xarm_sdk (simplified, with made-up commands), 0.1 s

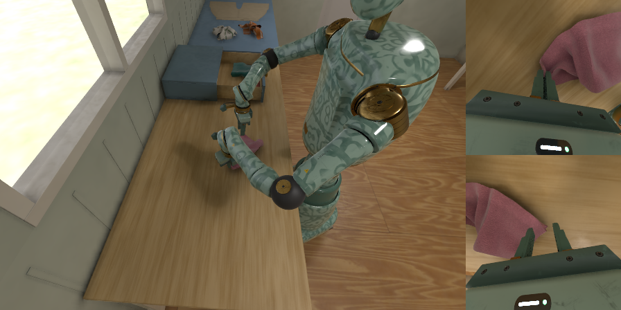R 425 -69 50, -1 3 -100, 31 -95 -3, 37. L 461 133 36, 0 -20 -98, -82 -55 12, 3. Base. Camera 419 716 813, 3 -63 -77, -100 -8 2
right.set_servo_cartesian([424.5, -68.8, 50.1, -178.2, 0.3, 18.3])
right.set_gripper_position(290)
left.set_servo_cartesian([461.5, 133.3, 35.7, 173.2, -9.6, -54.9])
left.set_gripper_position(22)
base.move(0.0, 0.0, 0.0)

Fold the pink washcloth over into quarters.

right.set_servo_cartesian([416.2, -62.7, 40.9, -179.3, 0.2, 10.8])
left.set_servo_cartesian([461.2, 133.3, 35.7, 173.3, -9.6, -55.0])
left.set_gripper_position(0)
base.move(0.0, -0.1, 0.0)
